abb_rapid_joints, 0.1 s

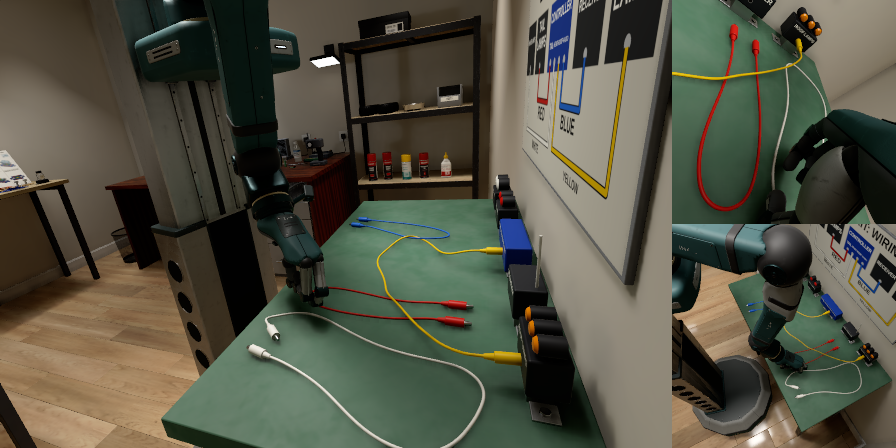R joints 30 83 116 -57 -10, 385 -180 18, -4 -10 -99, 92 -38 0, 14, tips 17 26 106, 18 67 108, 7 44 74. Torso joints 936. Base. Camera 716 -506 298, -58 75 -33, 81 57 -12
MoveAbsJ [30.5,83.2,116.4,-57.3,-9.9], vmax, fine, tool0;
g_MoveTo 14.1;
Set_thumb [17.5,26.4,106.2];
Set_index [17.5,67.2,108.0];
Set_middle [6.5,43.8,74.2];
Set_torso [936.0];
Set_base [0.0,0.0,0.0];

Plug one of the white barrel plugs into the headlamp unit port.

MoveAbsJ [30.2,83.3,116.4,-57.4,-10.1], vmax, fine, tool0;
g_MoveTo 33.6;
Set_thumb [14.5,12.9,111.2];
Set_index [15.0,82.0,113.0];
Set_middle [6.5,43.8,74.3];
